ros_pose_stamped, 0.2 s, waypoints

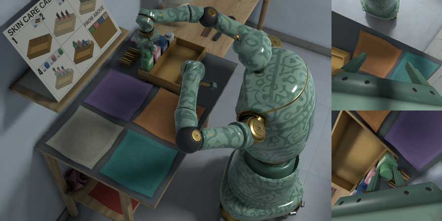R 695 -111 149, 1 0 -100, 71 70 1, 33. L 406 162 188, 0 0 -100, 0 100 0, 110. Base. Camera 196 1164 1481, 18 -58 -79, -95 -31 1
right_pose: {position: {x: 0.6946, y: -0.1106, z: 0.1492}, orientation: {x: 0.385, y: 0.923, z: 0.002, w: 0.005}}
right_gripper: {position: 0.0332}
left_pose: {position: {x: 0.4063, y: 0.1621, z: 0.1876}, orientation: {x: 0.001, y: -1.000, z: 0.000, w: 0.001}}
left_gripper: {position: 0.1100}
base: {forward: 0.0000, left: 0.0000, turn_left: 0.000}

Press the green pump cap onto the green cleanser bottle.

right_pose: {position: {x: 0.6943, y: -0.1104, z: 0.1484}, orientation: {x: 0.385, y: 0.923, z: 0.002, w: 0.004}}
right_gripper: {position: 0.0000}
left_pose: {position: {x: 0.4062, y: 0.1621, z: 0.1871}, orientation: {x: 0.001, y: -1.000, z: 0.000, w: 0.001}}
